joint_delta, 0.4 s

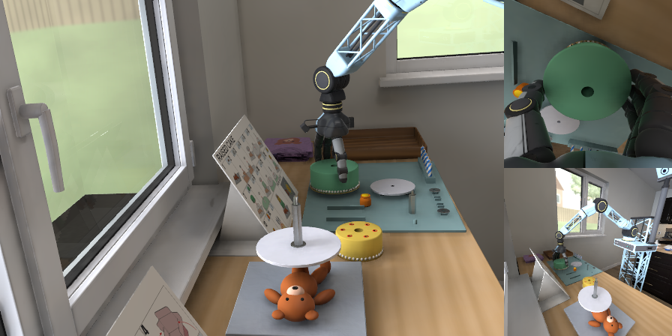R joints -10 58 -20 79 23 46 34, 857 -26 863, 1 0 -100, 63 -78 1, 147, tips 0 -88 176, 30 78 178, 0 83 178, -30 77 178. Torso joints 557. Camera 235 1447 1398, 51 -81 -31, -86 -51 -9

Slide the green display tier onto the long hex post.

R429448479544503514550485t500515504i500493501m500488502r500491502
